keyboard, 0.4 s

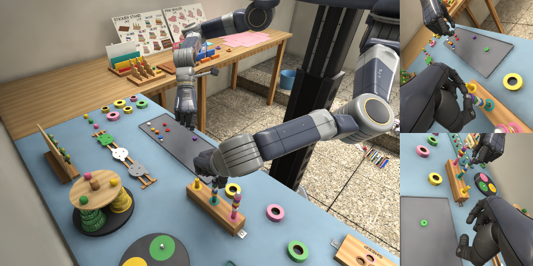R -28 501 677, 0 100 -3, 6 -3 -100, 11, tips 17 28 106, 18 65 108, 7 43 74, -10 40 66, -21 39 60. L 43 501 429, -1 100 2, 39 2 -92, 2, tips 18 -34 106, 18 -57 108, 6 -45 63, -11 -43 56, -22 -42 51. Base. Camera 1444, 0 62 79, 100 0 0

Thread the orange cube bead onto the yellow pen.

R> x1 L> z7 thumb 0 5 0 index -1 -4 0
